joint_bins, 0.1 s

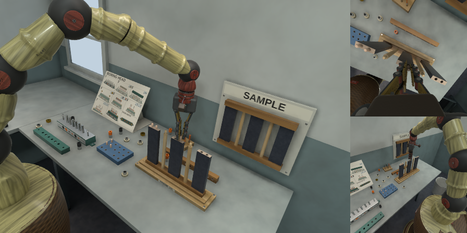R joints 36 22 20 77 0 60 -53, 555 -385 274, 0 0 -100, 29 -96 0, 9. Torso joints 250. Base. Camera -219 -688 812, 80 35 -48, 44 -89 9

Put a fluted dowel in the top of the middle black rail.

128 128 128 128 128 127 128 12 128 128 128 128
